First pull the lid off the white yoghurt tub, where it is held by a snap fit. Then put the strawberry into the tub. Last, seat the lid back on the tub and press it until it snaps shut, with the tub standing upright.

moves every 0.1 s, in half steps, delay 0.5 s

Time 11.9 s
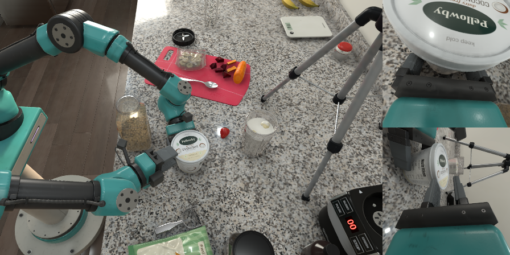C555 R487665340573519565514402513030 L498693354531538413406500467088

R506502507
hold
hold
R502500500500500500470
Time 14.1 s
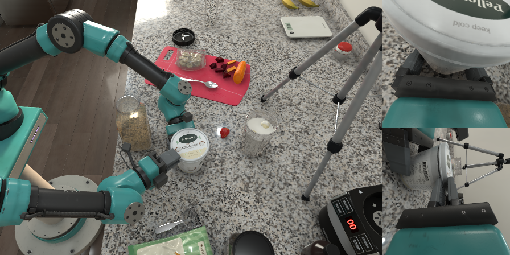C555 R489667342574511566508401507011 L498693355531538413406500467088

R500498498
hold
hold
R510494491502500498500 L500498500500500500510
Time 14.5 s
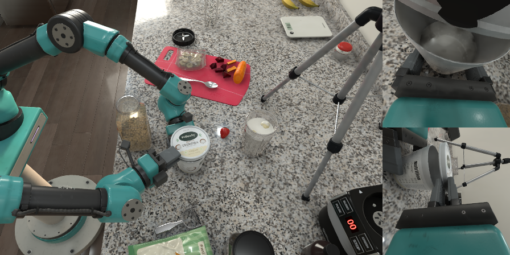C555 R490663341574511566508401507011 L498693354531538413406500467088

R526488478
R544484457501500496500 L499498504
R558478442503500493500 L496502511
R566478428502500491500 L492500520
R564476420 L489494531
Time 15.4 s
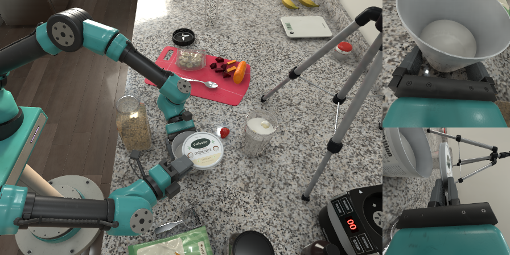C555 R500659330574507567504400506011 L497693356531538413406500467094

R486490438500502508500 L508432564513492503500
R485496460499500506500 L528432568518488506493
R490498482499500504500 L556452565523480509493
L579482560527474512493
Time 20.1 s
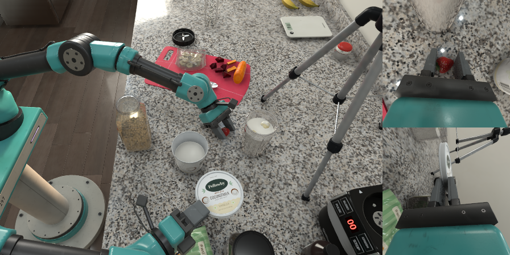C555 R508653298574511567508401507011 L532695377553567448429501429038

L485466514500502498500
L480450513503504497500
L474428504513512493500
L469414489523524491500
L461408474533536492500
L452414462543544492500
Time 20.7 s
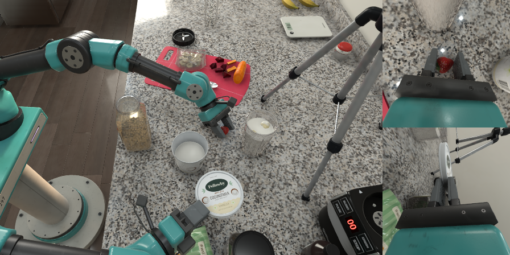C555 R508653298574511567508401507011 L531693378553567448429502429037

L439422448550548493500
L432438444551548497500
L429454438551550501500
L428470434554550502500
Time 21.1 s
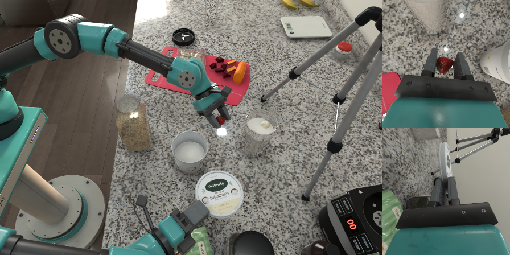C555 R508653298574511567508401507011 L525676378550570450421514440037

L434494437552546503500
L445512447546538504500
L463520463534526507500
L480518476522516505500
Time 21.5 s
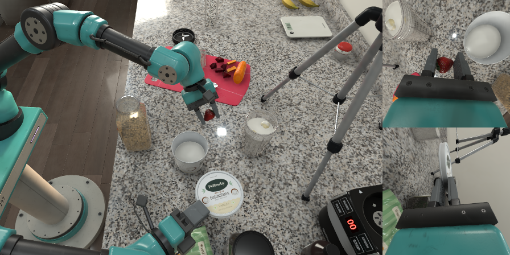C555 R508653298574511567508401507011 L513661369539583460408531475037

L493514489511508502500
L497506495504504501500
hold
hold
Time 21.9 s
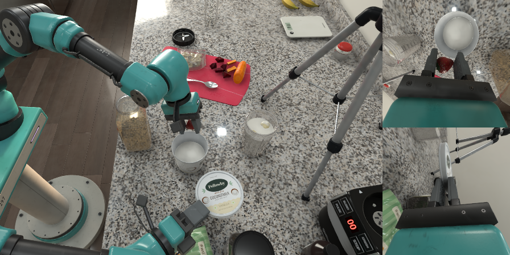C555 R508653298574511567508401507011 L498659355527595485407530523037

hold
L502508500
L504516499
L510530498
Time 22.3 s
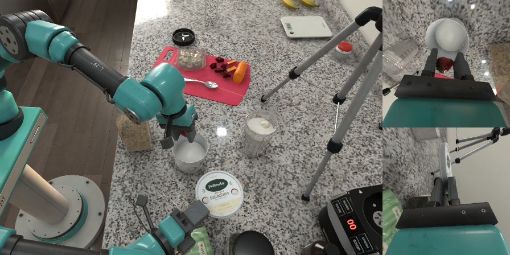C555 R508653298574511567508401507011 L496661353524597491408526530037

L513540495
L513550495
L514550497
L512546497
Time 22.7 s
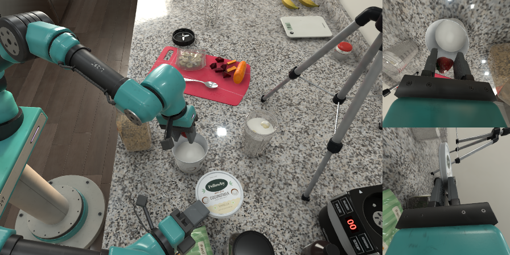C555 R508653298574511567508401507011 L497663353524597491408526530037

L509540496
L507532496
L508524498
L504514499
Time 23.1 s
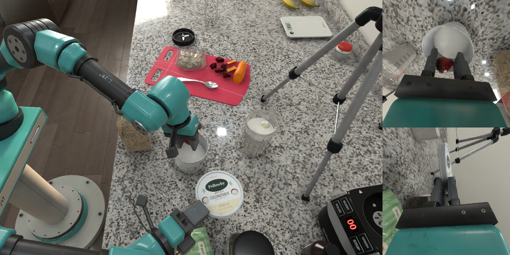C555 R508653298574511567508401507011 L499673352524597491408526530037

L502510500500500500511
L502504500
hold
hold
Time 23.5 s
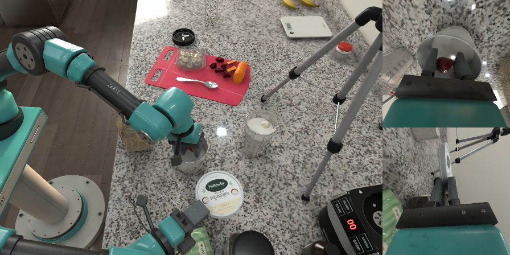C555 R508653298574511567508401507011 L501680351524597491408526530037

hold
hold
hold
hold
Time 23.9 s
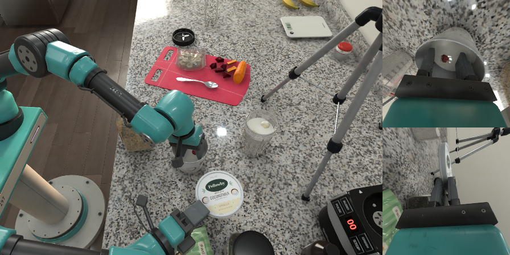C555 R508653298574511567508401507011 L502682351524597491408526530048

hold
L498492500
R498500502 L494480501
R494502510 L490464502
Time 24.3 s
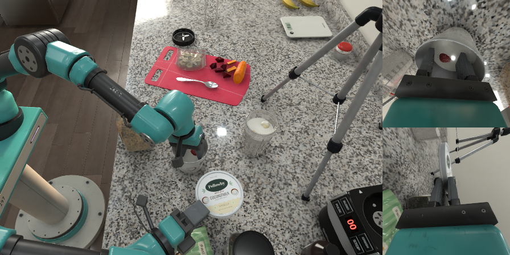C555 R508653298574511567508401507011 L502681351524597491408526530048

R486504522502500500500 L488454503500500500495
R474506539 L489440505
R463508554502498500500 L493432506500500500466
R457510563 L497430515
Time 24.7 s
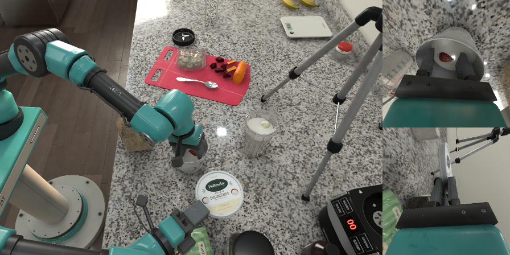C555 R508653298574511567508401507011 L501680351524597491408526530048

R454512568502498502500 L500432527500500500466
R454512570 L501446541
R454514570 L503460549
R459518573 L503472542
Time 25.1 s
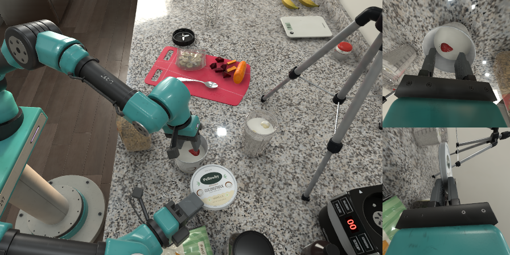C555 R504654305574510567507400506011 L499669352524597491408526530038

R467520571498500500500 L502486526
R477524569 L501494514
R487524560498500500500 L501498506
R496522544498500500500
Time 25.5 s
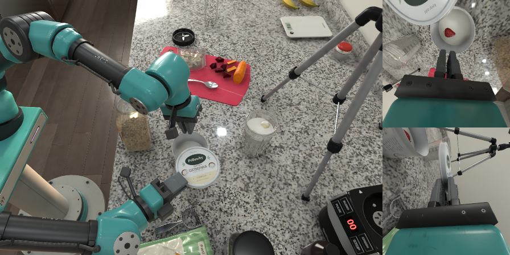C555 R494656320573509567508400505011 L499656359524597491408526530002

R500514529
R501510514498500500500
R501504504
hold
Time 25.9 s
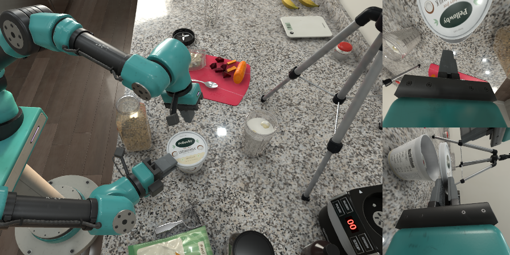C555 R487661335574510567508400506011 L500653364524597491408526530000

hold
hold
R502510502
R505518503
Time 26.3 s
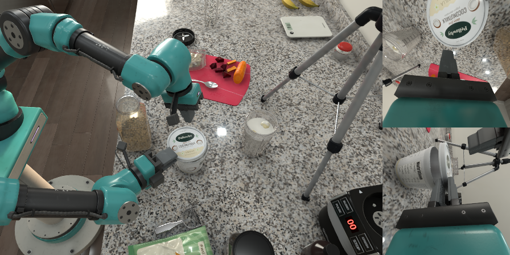C555 R487664341574511567508401507011 L500653364524597491408526530000

R503522503
R500520502
R500518500
R500514500
R500514500
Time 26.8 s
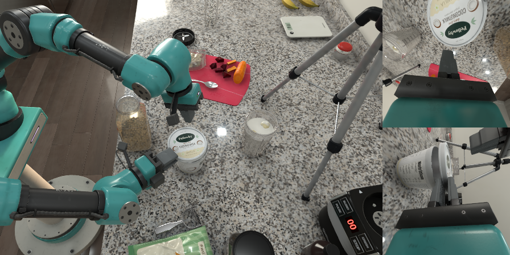C555 R488666341574511567508401507011 L500653364524597491408526530000

R500510500
R502508502
R505508505
R508506506
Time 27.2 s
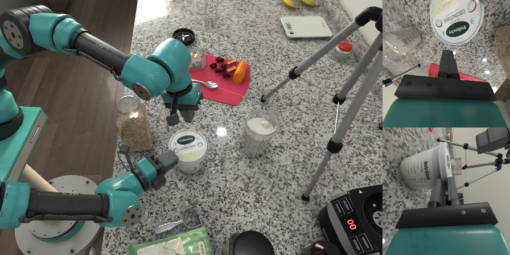C555 R488669341574509567507400506011 L500653364524597491408526530000

R508506508
R506506509
R506508507
R503510505
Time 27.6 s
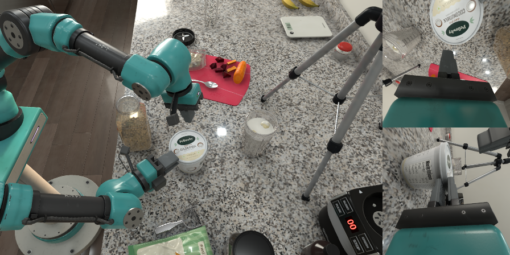C555 R489670341574508567506400506011 L500653364524597491408526530000

R501512504499500504519
hold
hold
hold
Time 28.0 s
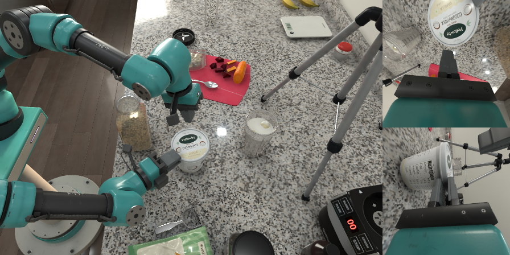C555 R490670342574508566506400506011 L500653364524597491408526530000

hold
L500500500
hold
hold
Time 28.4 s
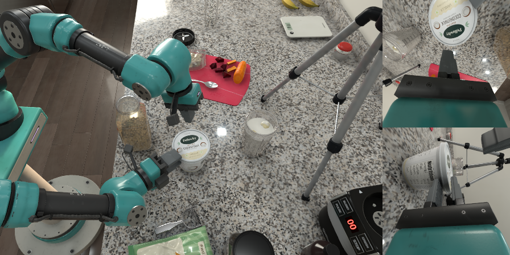C555 R490671343574509566507400506026 L500653364524597491408526530000

hold
hold
hold
hold
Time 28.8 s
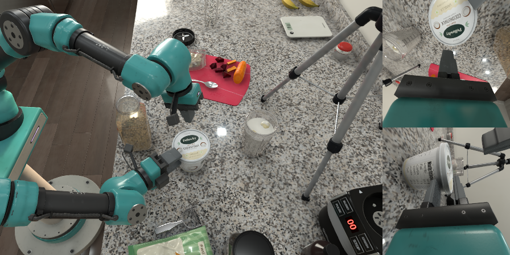C555 R490671343574510566508401507030 L500653364524597491408526530000

hold
hold
hold
hold
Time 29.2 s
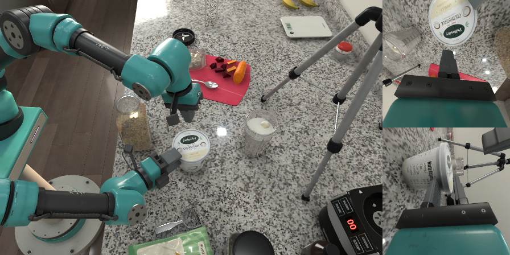C555 R490671343574510566508401507030 L500653364524597491408526530000

hold
hold
hold
hold
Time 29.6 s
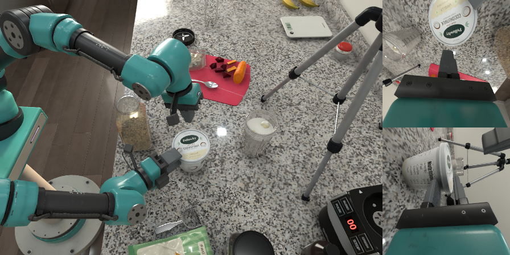C555 R490671343574510566508401507030 L500653364524597491408526530000

hold
R497500497
R492500494 L500502498
R485498487 L502508489
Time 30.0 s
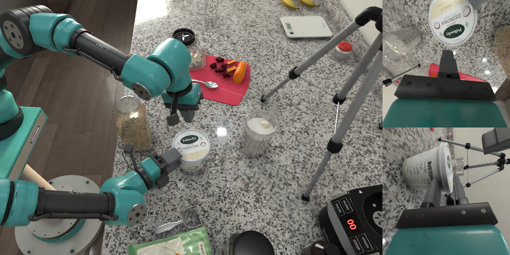C555 R490671343574510566508401507030 L500653364524597491408526530000

R479496480 L503514479
R472494476 L508526461
R470492474 L509538451
R477494479 L508548453
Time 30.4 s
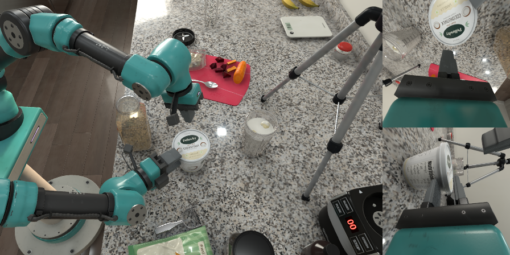C555 R490671343574510566508401507030 L500653364524597491408526530000

R484494483 L507548466
R492496492 L504544483
R498498498 L501538494
L500528502
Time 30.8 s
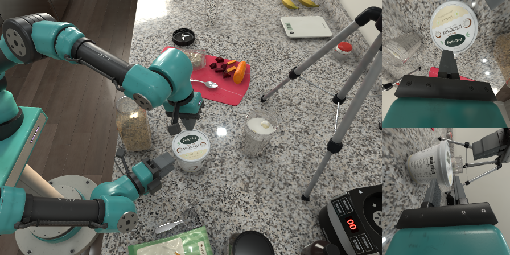C555 R484670337574510566508401507030 L501658356524597491408526530000

L500522500
L500518500
L500518500
L500522500
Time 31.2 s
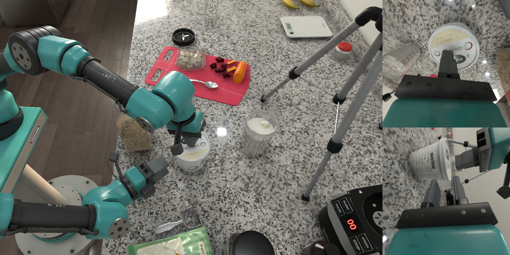C555 R481669335574510566508401507030 L502668352524597491408526530000

L500526500
L500528500
L500528500
hold
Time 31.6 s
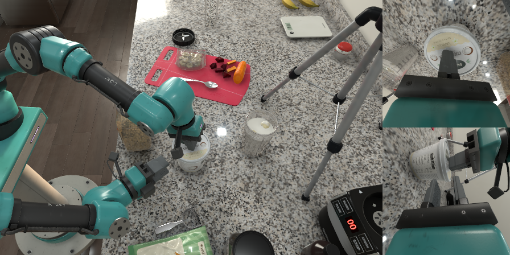C555 R481669335574510566508401507030 L502671352525596491408526530000

hold
R496498501500500500514 L500522500
R490492500500500500526 L500512500500500502510
R482484502 L500494500500500502506
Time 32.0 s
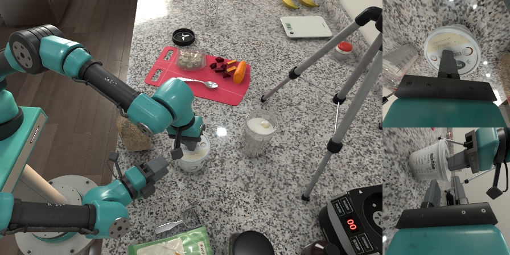C555 R481669335574510566508401507030 L502671352525596491409527530000

R475478506500500500526 L498474500500500502535
R471476507 L493452504
R466474506498500500511 L485440505500500500540
R468476505 L474436510500500500540
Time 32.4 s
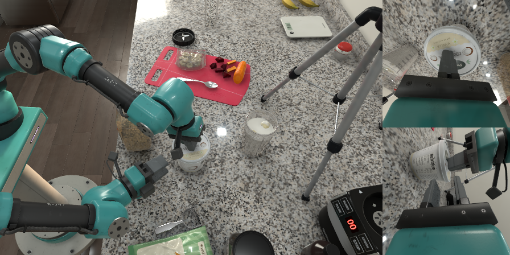C555 R480668335574510566508401507041 L502671352525596491408527530001

R473478506 L466438512500500500540
R480484504 L462438513500500500540
R488490503 L463446510500500502536
R494494501 L472458511
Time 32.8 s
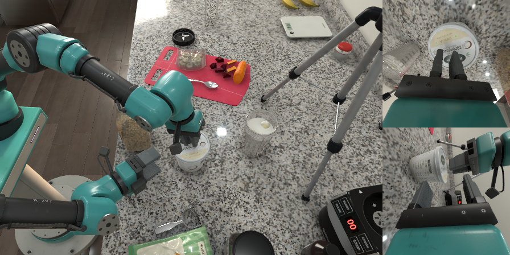C555 R475664337574510566508401507070 L501664352525597491408526530022

L483474508
L492490502
L496494501
hold
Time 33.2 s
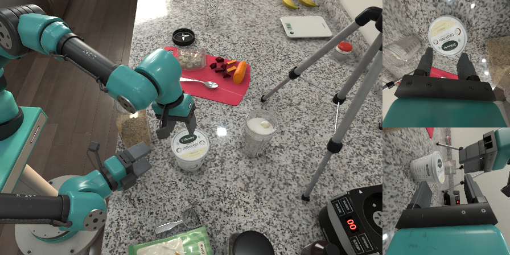C555 R469659338574511566508401507070 L493649355524597491408526530062

L500500500
hold
hold
hold
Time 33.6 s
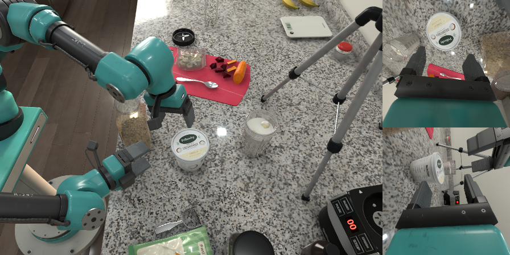C555 R469659338574511566508401507070 L490646356524597491408526530080

hold
hold
hold
hold
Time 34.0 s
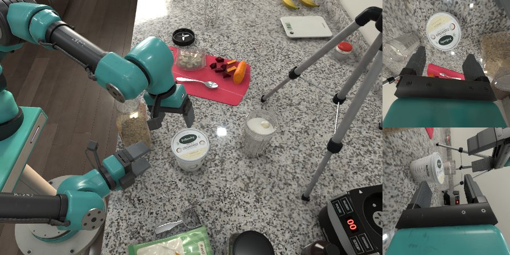C555 R469659338574511566508401507070 L490646356524597491408526530080

hold
hold
hold
hold
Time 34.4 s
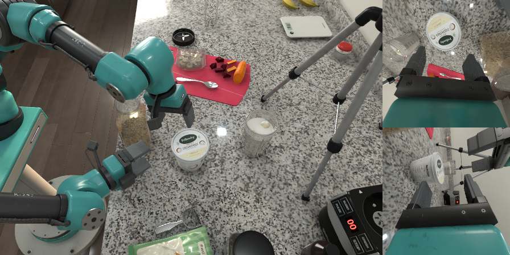C555 R469659338574511566508401507070 L490646356524597491408526530080

hold
hold
hold
hold
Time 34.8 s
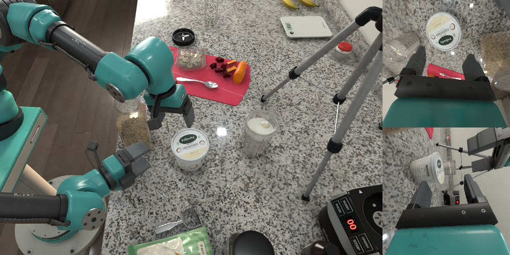C555 R469659338574511566508401507070 L490646356524597491408526530080

hold
hold
hold
hold
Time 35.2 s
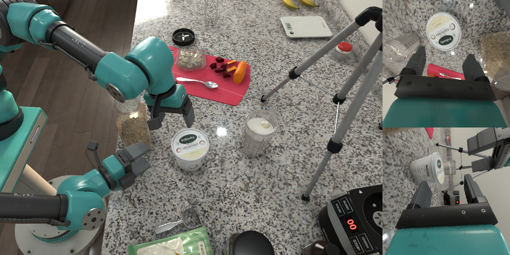C555 R469659338574511566508401507070 L490646356524597491408526530080

hold
hold
hold
hold
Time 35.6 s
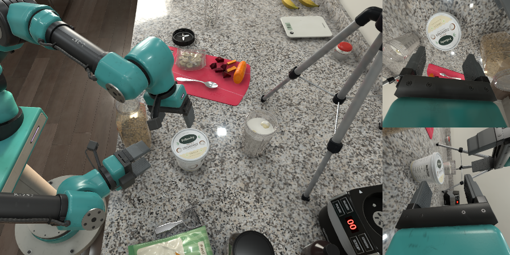C555 R469659338574511566508401507070 L490646356524597491408526530080

done
